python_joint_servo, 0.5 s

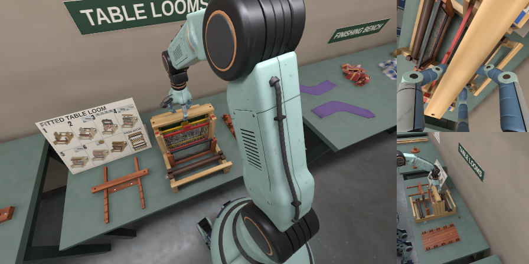R joints 2 22 97 1 53 8, 493 -16 258, -1 1 -100, 99 -17 -1, 59, tips 0 -42 147, 31 18 146, -31 18 146. Torso joints 278. Base. Head -31 54. Camera 35 172 779, 50 -30 -81, -52 -86 0
arm.servo_j([0.034, 0.392, 1.694, 0.012, 0.926, 0.131])
arm.gripper.move(0.059)
arm.move_thumb(0.000, -0.042, 0.147)
arm.move_index(0.031, 0.018, 0.146)
arm.move_middle(-0.031, 0.018, 0.146)
torso.move(0.278)
base.move(0.000, 0.000, 0.000)
head.move(-0.545, 0.946)

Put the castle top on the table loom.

arm.servo_j([0.030, 0.408, 1.695, 0.001, 0.914, 0.151])
arm.gripper.move(0.044)
arm.move_thumb(0.000, -0.034, 0.145)
arm.move_index(0.030, 0.013, 0.145)
arm.move_middle(-0.030, 0.013, 0.146)
